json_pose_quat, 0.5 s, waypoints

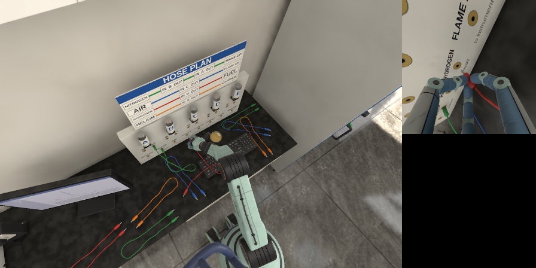R 658 -80 73, 75 13 -65, -67 16 -73, 9, tips 0 -11 143, 12 5 144, -12 5 143. Base. Camera 168 169 1216, 39 -26 -89, -54 -84 1
{"arm": {"position": [0.658, -0.080, 0.073], "rotation": [0.353, -0.609, 0.675, -0.222], "gripper": 0.009, "thumb": [0.000, -0.011, 0.143], "index": [0.012, 0.005, 0.144], "middle": [-0.012, 0.005, 0.143]}, "base": [0.000, 0.000, 0.000]}

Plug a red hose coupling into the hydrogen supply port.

{"arm": {"position": [0.666, -0.080, 0.073], "rotation": [0.356, -0.608, 0.672, -0.227], "gripper": 0.000, "thumb": [0.000, -0.006, 0.140], "index": [-0.002, 0.000, 0.135], "middle": [0.002, -0.001, 0.135]}}
